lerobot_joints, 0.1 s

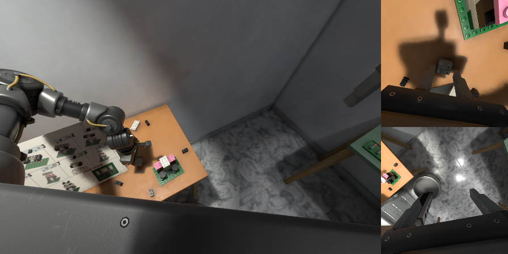R joints 159 47 -128 126 -81 44 147, 371 -350 521, 0 0 -100, 18 -98 0, 110. L joints 78 41 -125 117 -54 -26 -107, 362 293 46, 0 0 -100, -100 -6 0, 40. Torso joints 835. Camera 120 7 738, 55 6 -83, 10 -99 0
{"right_j1.pos": 158.9, "right_j2.pos": 47.4, "right_j3.pos": -127.7, "right_j4.pos": 126.2, "right_j5.pos": -80.8, "right_j6.pos": 44.3, "right_j7.pos": 147.0, "right_grip.pos": 100, "left_j1.pos": 78.0, "left_j2.pos": 41.4, "left_j3.pos": -125.0, "left_j4.pos": 116.9, "left_j5.pos": -53.7, "left_j6.pos": -26.3, "left_j7.pos": -107.2, "left_grip.pos": 37, "t1.pos": 835.4}

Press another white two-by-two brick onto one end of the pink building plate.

{"right_j1.pos": 158.8, "right_j2.pos": 47.4, "right_j3.pos": -127.7, "right_j4.pos": 126.2, "right_j5.pos": -80.8, "right_j6.pos": 44.3, "right_j7.pos": 147.0, "right_grip.pos": 100, "left_j1.pos": 75.4, "left_j2.pos": 41.2, "left_j3.pos": -125.0, "left_j4.pos": 114.2, "left_j5.pos": -51.3, "left_j6.pos": -27.3, "left_j7.pos": -110.2, "left_grip.pos": 37, "t1.pos": 835.3}
